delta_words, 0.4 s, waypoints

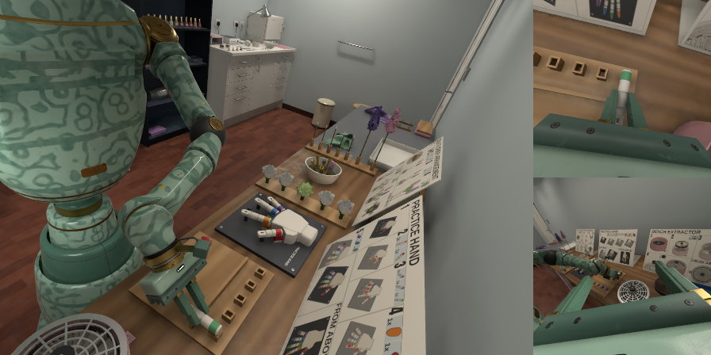R -404 211 182, 97 20 13, 14 -5 -99, 110. L -41 529 315, 53 80 -28, -48 1 -88, 17. Base. Camera 572, 9 53 84, 98 -18 0

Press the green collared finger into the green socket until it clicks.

R right 0 L right 9 up 43 away 30 tipaway 0 close 17
